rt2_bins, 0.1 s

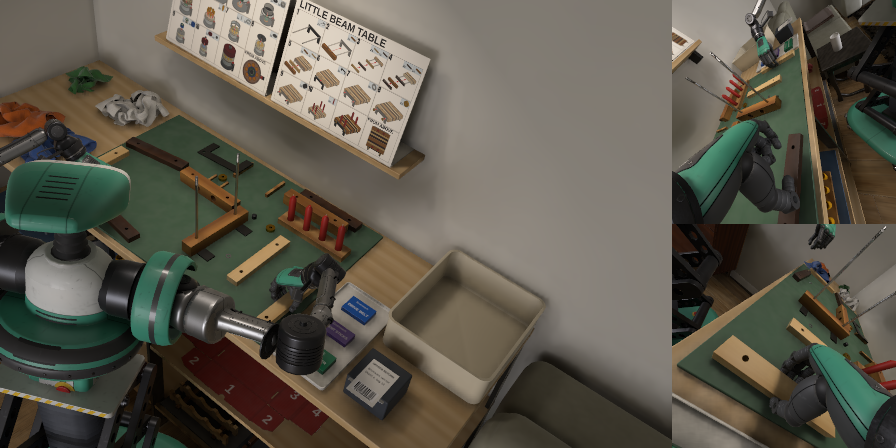R 347 -416 848, 0 0 -100, 43 90 0, 32, tips 16 24 124, 21 71 125, 4 71 125, -12 70 122, -27 69 109. L 471 151 941, 0 0 -100, 5 100 0, 26, tips 16 -18 106, 16 -76 108, 6 -43 74, -10 -40 66, -21 -39 60. Base. Camera -834 -581 2232, 74 4 -67, 18 -97 14

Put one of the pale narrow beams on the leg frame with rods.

0 128 127 136 128 128 128 210 127 126 129 128 129 128 128 128 128 128 129 128 128 128 128 128 128 128 128 128 128 184 128 128 128 128 128 128 128 128 128 128 128 128 128 128 128 128 128 128
